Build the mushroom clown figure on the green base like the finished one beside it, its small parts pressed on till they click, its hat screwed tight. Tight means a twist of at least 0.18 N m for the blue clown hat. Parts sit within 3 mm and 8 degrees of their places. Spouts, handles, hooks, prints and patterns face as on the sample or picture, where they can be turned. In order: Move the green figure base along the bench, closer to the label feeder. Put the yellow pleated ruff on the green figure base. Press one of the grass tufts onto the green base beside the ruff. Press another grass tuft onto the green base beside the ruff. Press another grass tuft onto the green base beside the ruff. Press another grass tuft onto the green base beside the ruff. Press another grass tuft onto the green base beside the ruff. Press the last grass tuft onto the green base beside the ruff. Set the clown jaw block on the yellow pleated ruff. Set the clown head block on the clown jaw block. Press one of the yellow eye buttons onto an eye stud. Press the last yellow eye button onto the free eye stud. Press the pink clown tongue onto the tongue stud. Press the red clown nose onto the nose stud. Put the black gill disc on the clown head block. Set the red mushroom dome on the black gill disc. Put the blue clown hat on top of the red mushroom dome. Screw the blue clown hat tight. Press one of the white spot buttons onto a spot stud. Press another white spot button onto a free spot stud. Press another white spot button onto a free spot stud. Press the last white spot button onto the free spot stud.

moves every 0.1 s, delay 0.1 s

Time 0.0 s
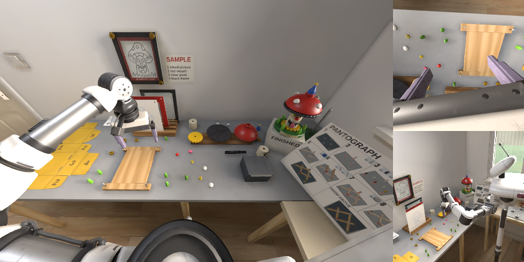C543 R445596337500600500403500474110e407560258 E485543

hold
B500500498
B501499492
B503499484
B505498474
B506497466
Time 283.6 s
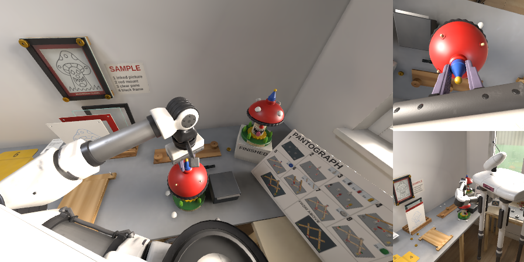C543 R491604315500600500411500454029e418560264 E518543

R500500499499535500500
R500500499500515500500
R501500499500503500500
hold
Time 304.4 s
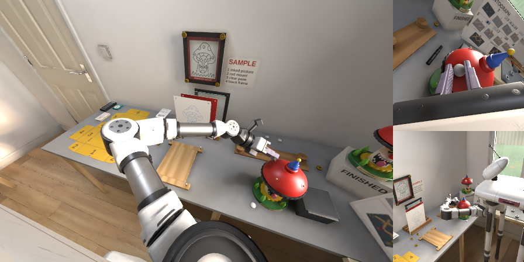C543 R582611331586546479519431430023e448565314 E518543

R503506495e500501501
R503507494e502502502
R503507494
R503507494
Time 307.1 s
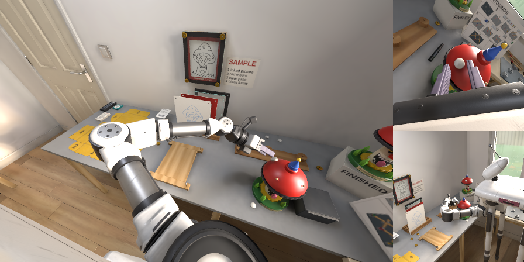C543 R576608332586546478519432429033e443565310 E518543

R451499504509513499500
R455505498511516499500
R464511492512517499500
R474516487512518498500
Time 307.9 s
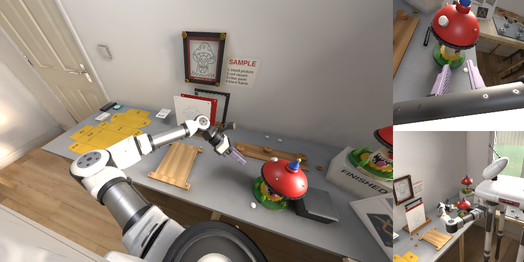C543 R549615327575552459482457412033e431579298 E518543

R496527478512517499500e502509502
R498528478512517499500e502506503
R501528477512517499500e504508505
R504529477512517499500
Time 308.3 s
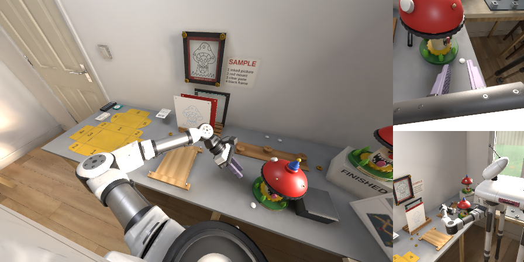C543 R547626318566558452460472412033e432583299 E518543

R507529477512517499500
R512530476512517499500
R518530476512517499500
R526528477512516498500
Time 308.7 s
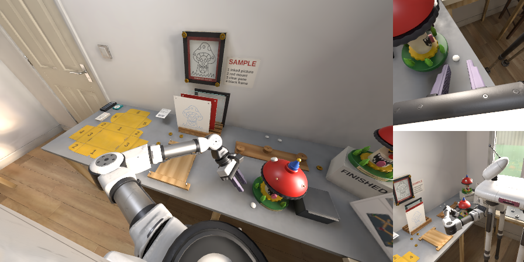C543 R551638309555565448440487421033e435588302 E518543

R530526480511514498500
R529519484508511499500
R524512490506507500500
R514506495503504500500
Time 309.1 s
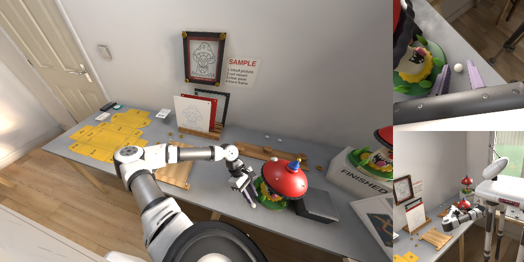C543 R562647301547571448427499432033e445591312 E518543

hold
hold
hold
R501507499
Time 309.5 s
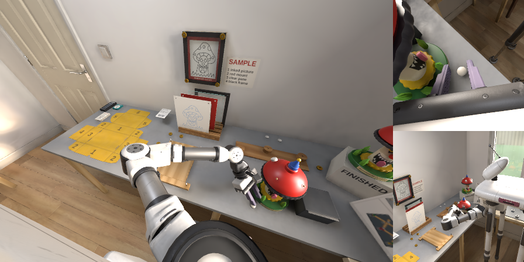C543 R564648300546572448425500434033e449592315 E518543

R502516498
R503523497
R502524496
R502521498
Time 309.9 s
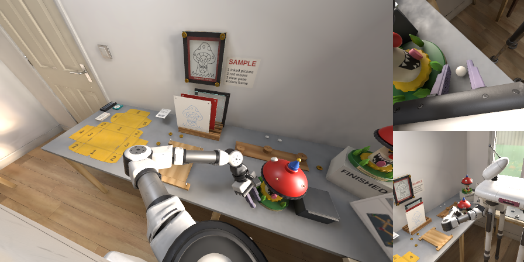C543 R565654299546572448425500434033e450594315 E518543

R500516499
hold
R500503500
hold
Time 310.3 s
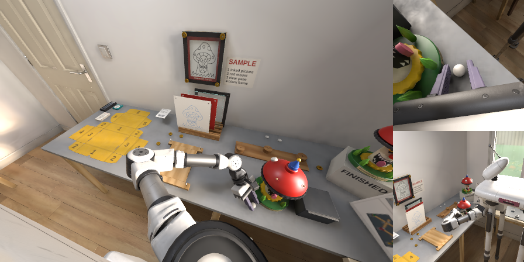C543 R565660299546572448425500434033e451597315 E518543

R500500500
hold
R500499500500500500467
hold
R500500500
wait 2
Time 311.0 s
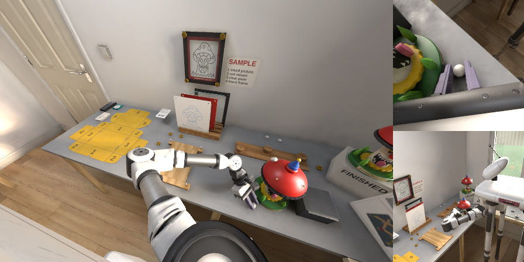C543 R565660299546572448425500434023e451597315 E518543

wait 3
R497492500
R493482501501500499500
R481474504503502496500
R469471506505504494500
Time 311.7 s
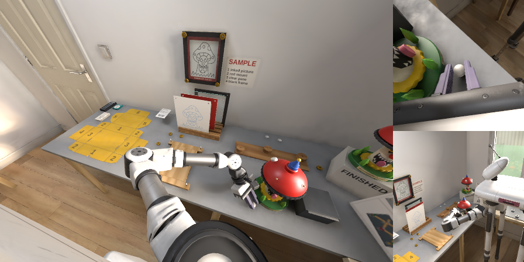C543 R564658299546572448425500434023e449596314 E518543

R464465509506505491500
R468459510508506489500
R476454511509507487500
R483452512510508487500
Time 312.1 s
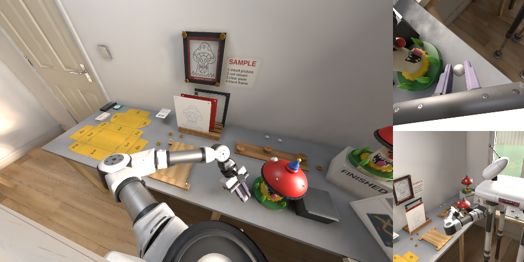C543 R552643303552571452422515439023e436591303 E518543

R490452512510508486500
R497453512510508486500
R503456511510508486500
R508460511511508486500
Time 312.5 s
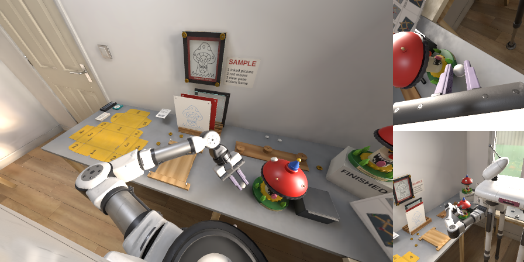C543 R546626307559567455421535449023e430591295 E518543

R517466508511508486500
R527472506510508486500
R538482503509507487500e521508525
R543491500507505490500
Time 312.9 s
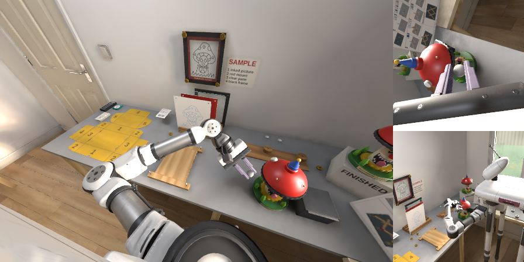C543 R552610310567561458426558467023e433594298 E518543

R538498498505503493500
R528501498503502496500
R514502499
R505501499
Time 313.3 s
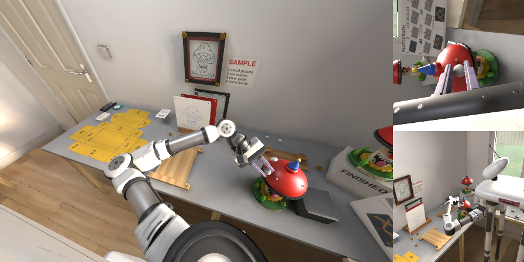C543 R566608310571557458431568475023e442596308 E518543

hold
R500500500
hold
R502501497
R506503490
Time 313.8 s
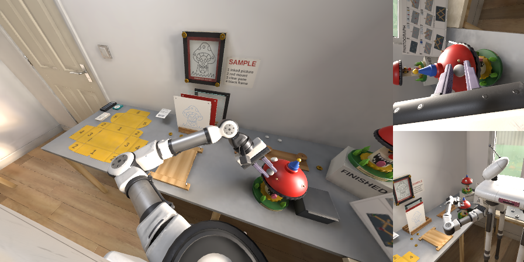C543 R568608310571557458431568476023e443596309 E518543

R509504485
R510504485
R508504491
R506504496
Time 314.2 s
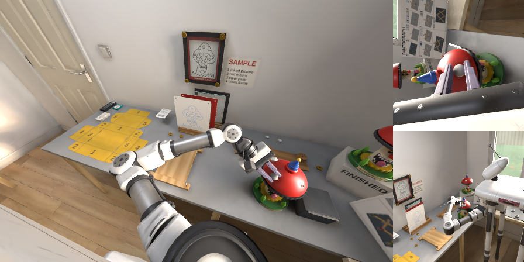C543 R571609305571557458431568476023e444596310 E518543

R504505501
R504505503
R504505503
R505506502
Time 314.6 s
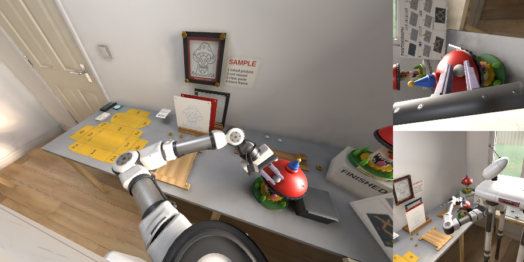C543 R573611304571557458431568476023e445596311 E518543

R505506502
R507508503
R507508504501499501500
hold
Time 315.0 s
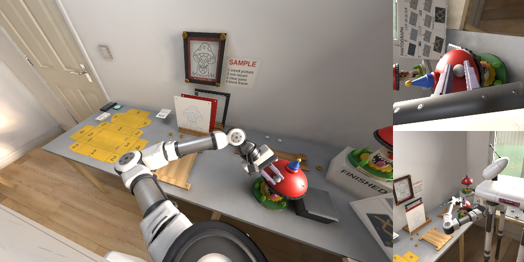C542 R574612305571557458431568476023e447597312 E518543

hold
hold
R503503502
R501501501
R500499500
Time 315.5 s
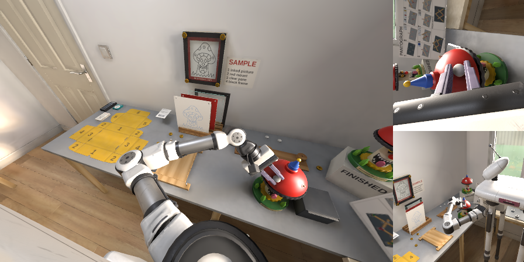C542 R575613305571557458431568476023e447597312 E518543

R499498499
R498497499
hold
hold
